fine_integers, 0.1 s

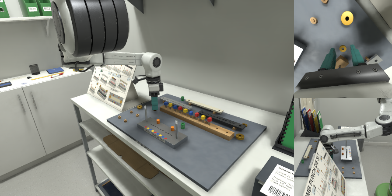R 726 288 38, 0 0 -100, 65 76 0, 44. Base. Camera 169 -333 443, 58 71 -40, 75 -66 -7
72642,28761,3759,-10803,-29497,-31,4442,0,0,0

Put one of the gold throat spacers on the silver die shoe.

72683,28657,2898,-10796,-29501,-31,4441,-1,0,0
